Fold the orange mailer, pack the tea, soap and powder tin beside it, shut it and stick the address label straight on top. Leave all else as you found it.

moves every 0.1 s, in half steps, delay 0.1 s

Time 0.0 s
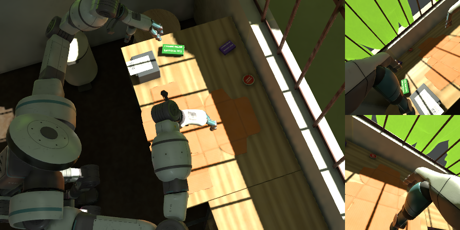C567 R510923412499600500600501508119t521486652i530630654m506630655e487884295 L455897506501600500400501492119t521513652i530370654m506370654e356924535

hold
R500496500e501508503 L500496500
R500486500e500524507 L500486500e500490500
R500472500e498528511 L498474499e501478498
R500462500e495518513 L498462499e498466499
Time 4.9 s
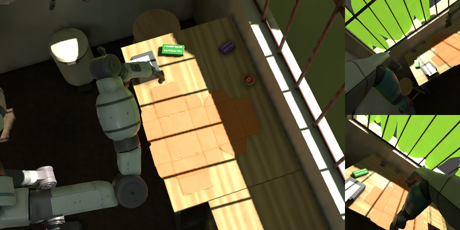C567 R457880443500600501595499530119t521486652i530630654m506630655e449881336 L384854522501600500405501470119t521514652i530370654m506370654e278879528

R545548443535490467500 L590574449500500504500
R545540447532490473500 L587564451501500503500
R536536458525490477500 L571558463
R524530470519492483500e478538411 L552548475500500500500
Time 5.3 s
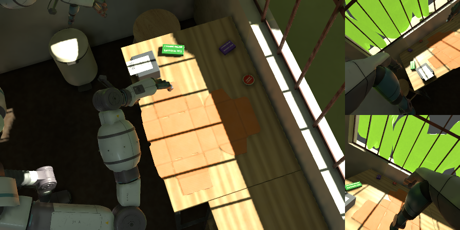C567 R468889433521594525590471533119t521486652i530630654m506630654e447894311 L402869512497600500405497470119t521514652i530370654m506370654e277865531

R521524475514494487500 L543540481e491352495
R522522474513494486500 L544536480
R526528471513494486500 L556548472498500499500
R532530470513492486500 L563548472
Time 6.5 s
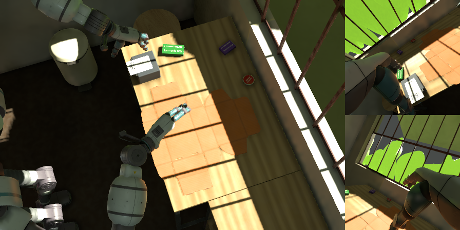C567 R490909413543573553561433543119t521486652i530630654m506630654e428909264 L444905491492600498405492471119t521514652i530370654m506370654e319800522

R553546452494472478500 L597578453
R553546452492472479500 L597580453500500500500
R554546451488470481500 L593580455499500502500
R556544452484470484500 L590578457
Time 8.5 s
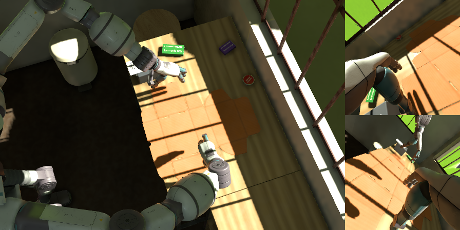C567 R525950388513598516469488594119t521486652i530630654m506630654e453848293 L481949474488599496405488472119t521514652i530370654m506370654e372830510

hold
R501502505 L501504503
R500502507 L501502503
L501500503
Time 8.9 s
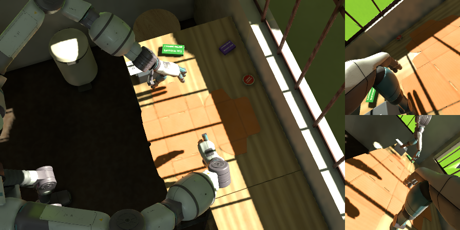C567 R525950389513598516469488595119t521486652i530630654m506630654e453848293 L481949475488599496405488472119t521514652i530370654m506370654e372830510

hold
hold
hold
R502534501 L502524492
R503566502 L505548487
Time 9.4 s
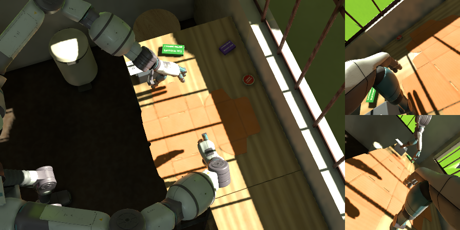C567 R524950389513598516469488595119t521486652i530630654m506630654e453848294 L481949475488599496405488472119t521514652i530370654m506370654e372830510

R502576501500502500500 L506560485
R504552500 L507554488500502500500
R501526498 L504542493
L499530497
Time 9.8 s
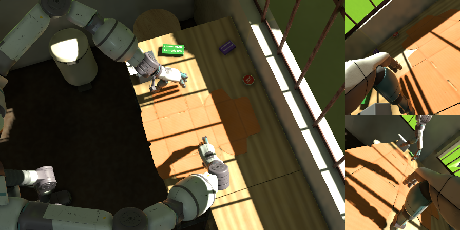C567 R525963389513598516471488595119t521486652i530630654m506630654e453857296 L482960472488599496405487472119t521514652i530370654m506370654e376836508

L498514499
hold
hold
hold
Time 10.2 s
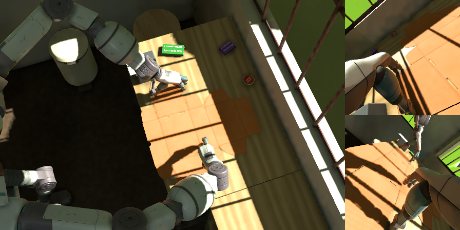C567 R525963389513598516470488595119t521486652i530630654m506630654e453858297 L482964472488599496405488472119t521514652i530370654m506370654e378838507

hold
hold
R501498498
R500498496
hold
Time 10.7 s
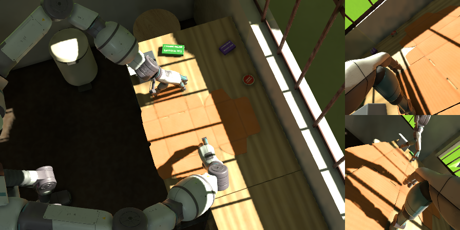C567 R525963389513598516470488595119t521486652i530630654m506630654e453858297 L482964472489599496405488472119t521514652i530370654m506370654e377838507

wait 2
L500502500
R502502501
hold
R499504502
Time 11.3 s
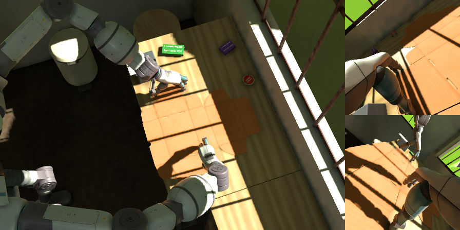C567 R525964389513598516470488595119t521486652i530630654m506630654e453858296 L482964472489599496405488472119t521514652i530370654m506370654e377838507

R488504497 L488504497
R470504492501498503500 L467504490
R454502487500498504500 L446502485500498500500
R444500486500498504500 L437500482
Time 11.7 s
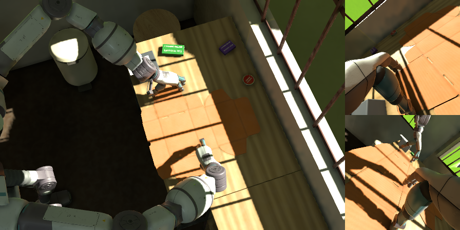C567 R521964388512598516470488595119t521486652i530630654m506630654e453857294 L478964470489599497405489472119t521514652i530370653m506368654e376838508

R440502484499498506500 L433498479499498502500m500502501
R441506482 L435498480
R442506485499498506500t502500500 L435500480
R442506485499498506500 L435498480499498502500
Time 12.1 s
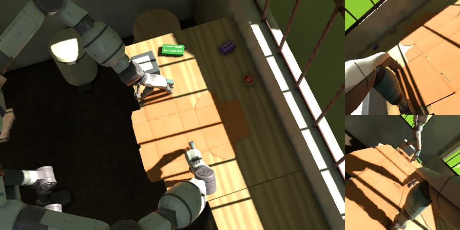C567 R508965384509598515469488594119t520486652i530630654m506630654e451853286 L464964466489599497405489471119t521514652i530370653m506369655e368837514

R439506485499500506500 L435498480
R439506485499500506500t505501501 L435500480m500501500
R454506487t505502501 L453502486m500500499
R479506492501500505500t506503501 L479502492
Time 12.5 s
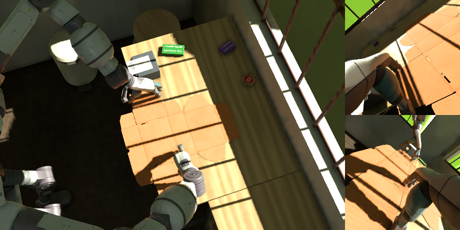C567 R496965381506599513468490594119t519484651i530630654m506630654e450848279 L450963462489599496405489470119t521514652i530370653m506370655e360837519

R497506498502500504500t505503501
Rt505503501
hold
hold
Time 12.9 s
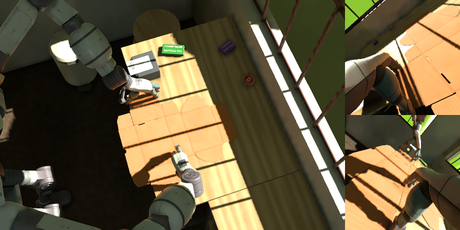C567 R495965381505599513468489594119t521485651i530630654m506630654e449847278 L449963462489599496405488470119t521514652i530370653m506370654e359837519

hold
Rt504504501
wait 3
Rt504505501
Rt504506501
hold
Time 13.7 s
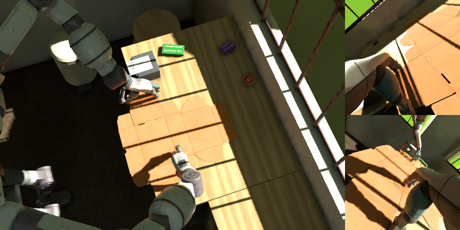C567 R495965380505599513468490594119t522486651i530630654m506630654e449847278 L449963462489599496405488470119t521514652i530370653m506370654e359837519

hold
Rt503505501
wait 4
Rt502504501
hold
hold
Rt501505502
hold
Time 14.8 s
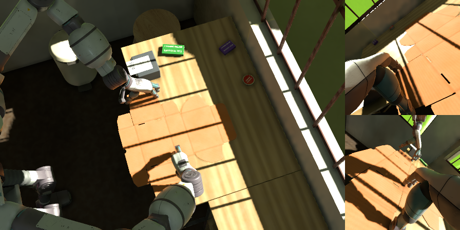C567 R494964380505599512468490594119t523488651i530630654m506630654e449847278 L449963462489599496405488470119t521514652i530370653m506370654e359837519

Lm500501500
R497496505t501505501 L502480501t500497501i500504501m500505500
R493476512501502503500t501504500e498496492 L503448502t500493501i500507501m500508500
R477468528495502504500e500490500 L484424500500498500500t500490501i500510500m500511500
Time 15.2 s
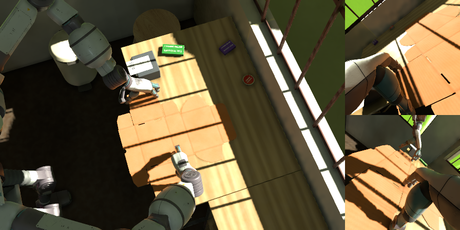C567 R494964381505599512468490594119t522490652i530630654m506630654e449846278 L449962462488599496405488470119t521513652i530371654m506371654e359836519

R454480547488502505500t499496500e506484522 L451418497t500489500i500510500m500511500
R438492559485504505500t498495500e511478541 L426424500t500490500i500510500m500511501
R434498561484504504500t499496500e513472554 L416430509t500489500i500510500m500511500
R449508547486502504500t499498500e509480544 L411444525500502496500t500489500i500511500m500511500
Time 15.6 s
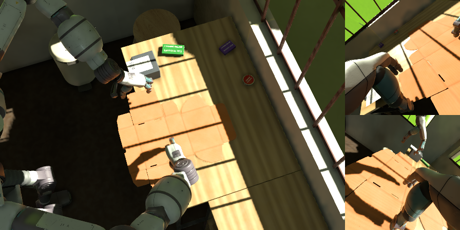C567 R485960389502600505471495595119t522488652i530630654m506630654e450843282 L441945462489599496405489469095t522500653i530384654m506385654e347828523

R469518528492500502500e507500532 L411454538504502486500t500488500i500511500m500511500
R487520511e504510514 L414468547507502481500t500495500i500503500m500501500
R495510504e502508504 L423476548507502481500t500485500i500509500m500504500e347550528
Re500500500 L430482549506502482500t499500500i500502500
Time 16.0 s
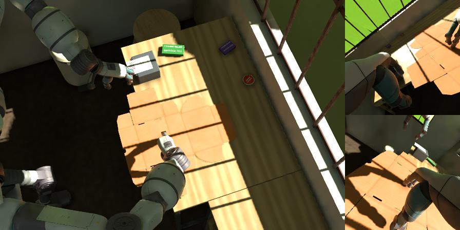C567 R478963396500600498471502596119t522487652i530630654m506630654e452841289 L423934470499600499405499470071t522488653i530396655m506397654e317831532

L439486545505502484500t500499500m500501500
L444490541503500488500i500499500m500502500
L447490539504500489500m500501500
L455492534504500489500
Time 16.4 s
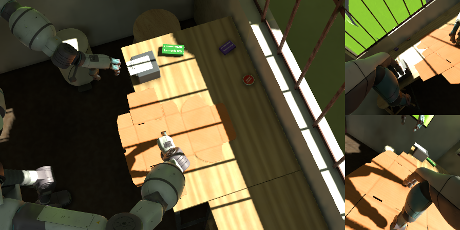C567 R477963396500600499471501596119t521486652i530630654m506630654e452841289 L410930480511599503405512472066t521485653i530399655m506398654e286846533

L474496517
hold
L503500499
hold
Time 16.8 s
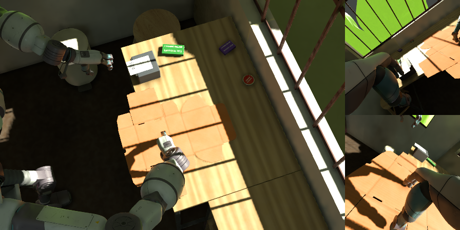C567 R477962396500600499471501596119t521486652i530630654m506630654e452841289 L404929484517598505406518472066t521485653i530399655m506399654e270858529

hold
hold
R497498501 L497498501
L497498501
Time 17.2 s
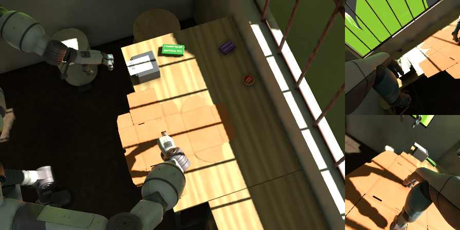C567 R478963396500600499471501596119t521486652i530630654m506630654e452841290 L404929484516599505406517472066t521485653i530399655m506399654e270858529

hold
hold
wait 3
L499502502
L498504503
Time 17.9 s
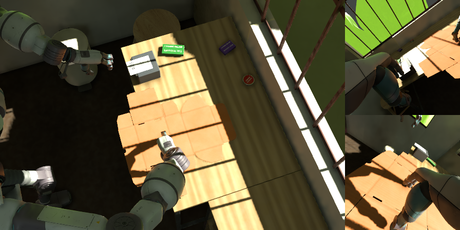C567 R477963396500600499471501596119t521486652i530630654m506630654e452841290 L404929484516599505406517472066t521485653i530399655m506399654e269859529

L495506504500498500500e493512496
L495506504e493514496
L494508506501496498500e494516494
L493512508502496501500e493518496
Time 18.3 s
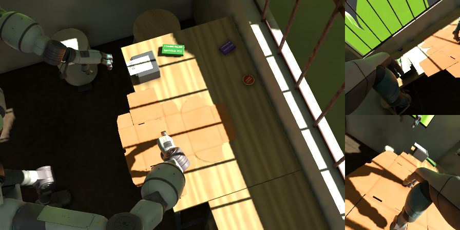C567 R477963396500600499471501596119t521486652i530630654m506630654e452841290 L403929485516599505406517471066t521485653i530399655m506399654e268861529

L493512508502496501500
L493512505500494500500e491520495
L493514505501494498500e492522493
L493516505501494498500e492524493
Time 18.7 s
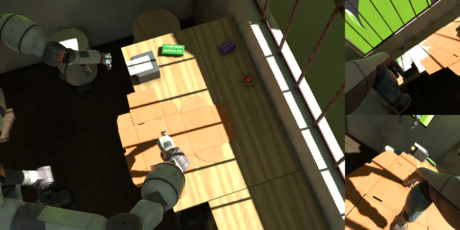C567 R477963396500600499471501596119t521486652i530630654m506630654e452841289 L402932487516598506407517468066t521485653i530399655m506399654e266865528

L494520503500494500500e491526495
L495520501500494500500e494528494
L496520500500494500500e497530494
L496522495500494500500e497534494
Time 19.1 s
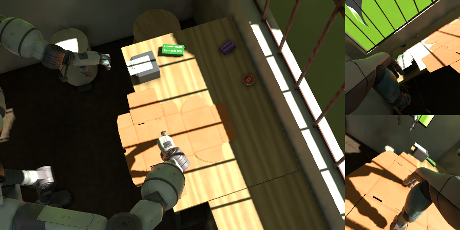C567 R477963396500600499471501596119t521486652i530630654m506630654e452841290 L400936488516598508409518463066t521485653i530399655m506399654e264870526

L498522492500494500500e497538494
L499522490e501540491
L501524487499496497500e501538491
L504524481499496497500
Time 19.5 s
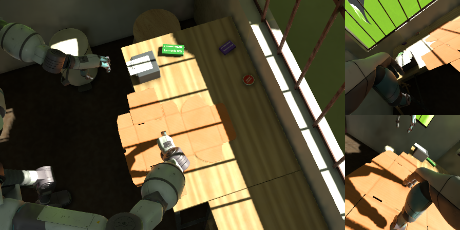C567 R477963396500600499471501596119t521486652i530630654m506630654e452841290 L400940487516598508410518460066t521485653i530399655m506399654e264878525

L508522479499496497500
L511522474e517546491
L513522470498498499500e522540494
L515520467499498497500e525540494
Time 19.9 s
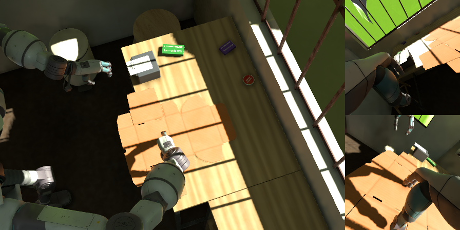C567 R477963396500600499471501596119t521486652i530630654m506630654e452841290 L401945482518598508412519457066t521485653i530399655m506399654e266888523

L517518463499500497500e526542492
L519516460499502497500e530542492
L520514458499502497500e535540492
L522512455500502496500e536538493
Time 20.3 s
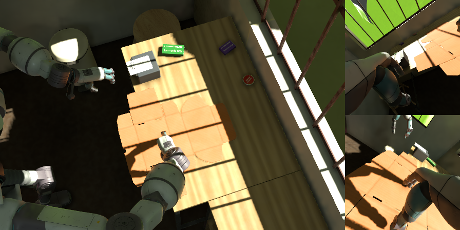C567 R477963396500600499471501596119t521486652i530630654m506630654e452841290 L404949475519598508412521457066t521485653i530399655m506399654e272897521

L524510451500502496500e539536493
L524508451500504496500e543532493
L526506452500504496500e545530494
L525502450500504496500e545528494
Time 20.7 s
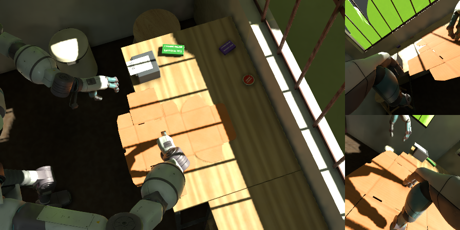C567 R477963396500600499471501596119t521486652i530630654m506630654e452841290 L409951465522597508412524458066t521485653i530399655m506399654e281905519

L525500450500506496500e547524495
L524498451500506496500e547520495
L523498453500506496500e547518495
L523494453503506495500e549512496
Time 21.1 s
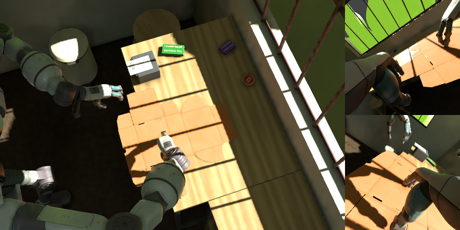C567 R477963396500600498471502596119t521486652i530630654m506630654e452841290 L415952455526596508412527461066t521485653i530399655m506399654e291910518

L519496456503506495500e547512495
L518494457503506495500e544510496
L515494458502506497500e544508496
L515492462503506495500e541504496
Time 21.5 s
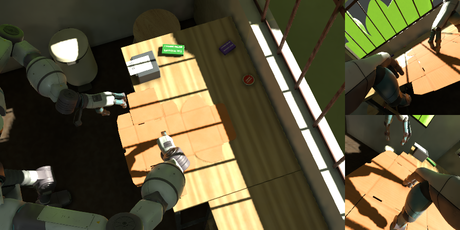C567 R477963396500600499471501596119t521486652i530630654m506630654e452841290 L419951445530595508411531466066t521485653i530399655m506399654e301913517

L515494467502506497500e539502497
L513494470502504497500e534502497
L511492474502504497500e532500498
L510494476502504497500e529500498
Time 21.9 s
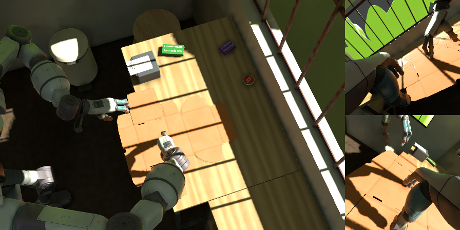C567 R477963396500600499471501596119t521486652i530630654m506630654e452841290 L422949438533594509411534469066t521485653i530399655m506399654e310914516

L508496479504504498500e524500498
L506494482504504498500e522498499
L504496486e516498500
L503498490501502498500e512500500
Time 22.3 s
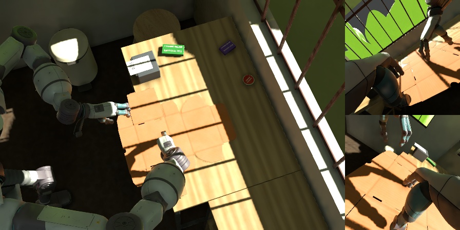C567 R477963396500600499471501596119t521486652i530630654m506630654e452841290 L424948434535593511411537473066t521485653i530399655m506399654e315914516

L503498495e507498500
hold
L501498498
hold
